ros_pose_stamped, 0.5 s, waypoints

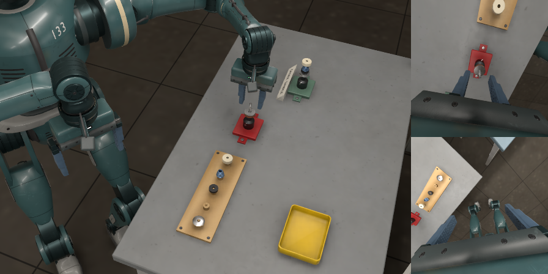R 416 -7 276, 0 0 -100, 0 -100 0, 110. L 336 466 110, -1 0 -100, -82 -58 0, 42. Base. Camera 1055 -148 1046, -55 36 -76, 54 84 0
right_pose: {position: {x: 0.4164, y: -0.0069, z: 0.2757}, orientation: {x: 1.000, y: 0.000, z: 0.000, w: 0.000}}
right_gripper: {position: 0.1100}
left_pose: {position: {x: 0.3356, y: 0.4660, z: 0.1101}, orientation: {x: -0.888, y: 0.459, z: 0.005, w: 0.000}}
left_gripper: {position: 0.0420}
base: {forward: 0.0000, left: 0.0000, turn_left: 0.000}

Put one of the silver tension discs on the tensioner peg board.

left_pose: {position: {x: 0.3352, y: 0.4656, z: 0.0785}, orientation: {x: -0.889, y: 0.459, z: 0.003, w: 0.000}}
